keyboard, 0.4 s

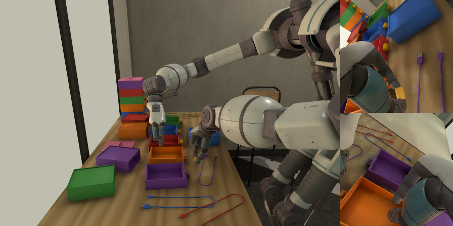R -53 412 890, 2 100 1, -2 1 -100, 2, tips 22 42 153, 24 75 155, 8 54 93. L 98 468 846, -21 98 -2, 27 4 -96, 11, tips 22 -35 153, 24 -77 155, 9 -56 78. Base. Camera 509, -1 31 95, 100 3 0

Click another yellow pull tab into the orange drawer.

L> d1 f3 w8 i4 l15 x11
